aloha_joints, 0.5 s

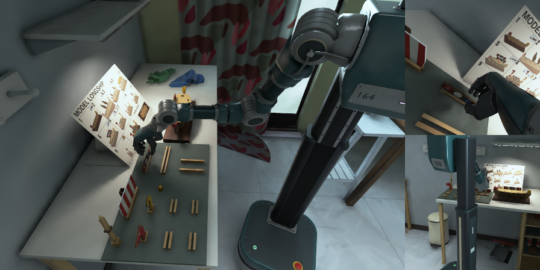R joints -18 18 61 92 17 -61 13, 196 -650 58, 0 0 -100, 38 -93 0, 24, tips 15 27 124, 21 66 125, 4 66 125, -12 67 121, -28 69 109. Torso joints 796. Base. Camera 653 -196 695, -68 -30 -67, -41 91 1
[-0.318, 0.311, 1.063, 1.604, 0.290, -1.066, 0.234, 0.25, 0.015, 0.027, 0.124, 0.021, 0.066, 0.125, 0.004, 0.066, 0.125, -0.012, 0.067, 0.121, -0.028, 0.069, 0.109, 0.796, 0.000, 0.000, 0.000]

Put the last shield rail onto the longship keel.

[-0.311, 0.295, 1.057, 1.578, 0.273, -1.024, 0.236, 0.22, 0.015, 0.032, 0.124, 0.022, 0.064, 0.125, 0.004, 0.064, 0.125, -0.012, 0.067, 0.121, -0.028, 0.069, 0.109, 0.796, 0.000, 0.000, 0.000]
